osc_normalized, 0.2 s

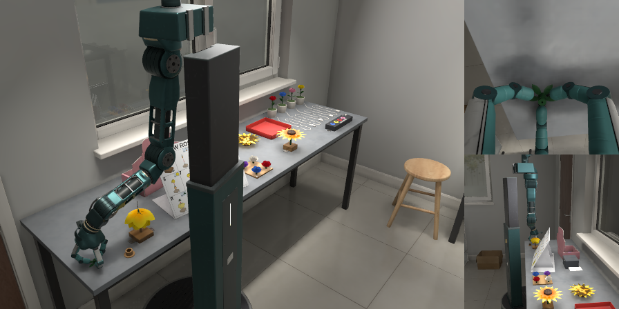R 205 325 2, 0 0 -100, -80 -60 0, 29, tips 0 -23 136, 20 12 136, -20 11 137. Base. Camera -724 1050 996, 41 -79 -46, -89 -46 0

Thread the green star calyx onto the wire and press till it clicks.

[0.000, 0.001, -0.003, 0.000, 0.000, 0.000, 0.64, 0.000, 0.019, 0.000, -0.013, -0.006, 0.000, 0.012, -0.010, 0.000, 0.000, 0.000, 0.000]
